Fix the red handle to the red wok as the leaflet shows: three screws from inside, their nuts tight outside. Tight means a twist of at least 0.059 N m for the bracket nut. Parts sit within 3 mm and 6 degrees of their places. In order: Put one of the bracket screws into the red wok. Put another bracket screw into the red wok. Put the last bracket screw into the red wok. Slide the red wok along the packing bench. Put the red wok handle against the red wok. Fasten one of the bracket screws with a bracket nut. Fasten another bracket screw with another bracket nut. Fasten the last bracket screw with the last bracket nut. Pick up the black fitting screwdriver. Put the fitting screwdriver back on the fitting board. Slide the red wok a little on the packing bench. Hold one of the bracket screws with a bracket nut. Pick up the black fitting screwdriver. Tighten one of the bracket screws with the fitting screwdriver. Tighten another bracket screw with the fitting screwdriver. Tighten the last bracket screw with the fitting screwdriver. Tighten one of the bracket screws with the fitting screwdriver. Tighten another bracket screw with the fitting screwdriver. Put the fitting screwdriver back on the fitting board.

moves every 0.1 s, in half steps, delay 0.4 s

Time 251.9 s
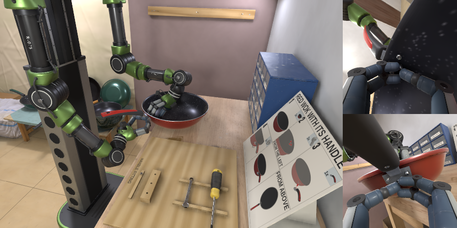C529 R475625467580466549558524422000t500492630i512507629m488502628e392577428 L478623466429544445518587546000t500508629i512491631m488495628e439577530

L496496500439530465500t500496498i500505497
L496496500432534460500t500495497i500506497m500501499
L495496503428536457500m500502499
L495496503425538454500t500494496i500507496
L495498503425538454500t500493496m500502499
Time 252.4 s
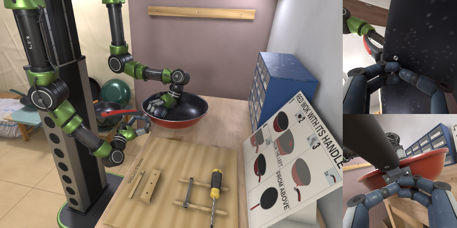C529 R475625467580466549558524422000t500492630i512507629m488502628e392577428 L477622466428541444533591524000t500507629i512491631m488495629e435577532

L495498503425538454500t500493496m500502499
Ri500492496 L495498503425538454500i500507496
L495498503423538455500m500502499
L495498503423538455500i500508496
Ri500491494 L496498502425538454500
